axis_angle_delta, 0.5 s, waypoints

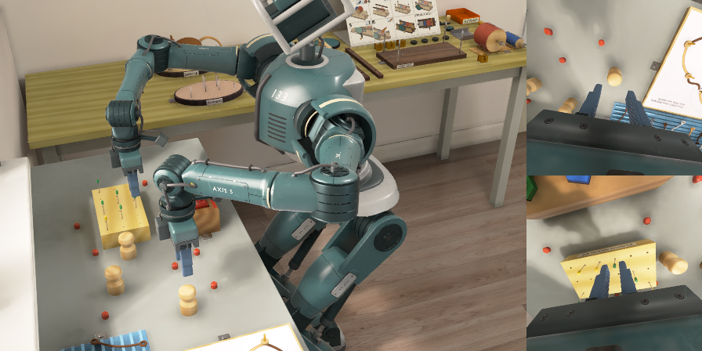R 472 -39 100, 0 -1 -100, 0 100 -1, 18. L 426 322 132, 0 -1 -100, -2 100 -1, 44. Base. Camera 588 1346 970, -26 -81 -53, -95 33 -2

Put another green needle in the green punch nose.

right position: 0.1 0.0 -0.8; rotation: 0.38 -0.62 0.69 0.4
left position: 0.0 0.0 0.0; rotation: 0.50 -0.48 -0.72 0.3
base: 0.0 0.0 0.0
